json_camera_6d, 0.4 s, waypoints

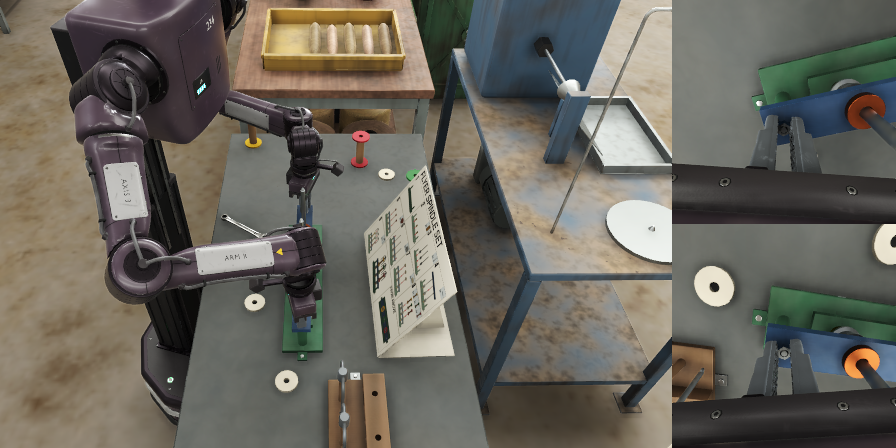R -79 210 1214, -3 69 73, -27 -70 66, 11. L -82 -48 1465, -2 71 71, -29 67 -68, 11. Base. Camera 1124, 2 -70 -72
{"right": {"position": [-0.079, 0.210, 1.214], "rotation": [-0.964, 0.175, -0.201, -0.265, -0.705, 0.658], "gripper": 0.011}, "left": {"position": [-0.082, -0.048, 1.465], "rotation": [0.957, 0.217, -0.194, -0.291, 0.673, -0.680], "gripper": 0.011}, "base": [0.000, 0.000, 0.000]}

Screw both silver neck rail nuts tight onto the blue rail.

{"right": {"position": [-0.072, 0.213, 1.213], "rotation": [-0.935, -0.257, 0.243, 0.354, -0.668, 0.655], "gripper": 0.000}, "left": {"position": [-0.087, -0.050, 1.467], "rotation": [0.565, 0.610, -0.556, -0.825, 0.391, -0.409], "gripper": 0.000}, "base": [0.000, 0.000, 0.000]}
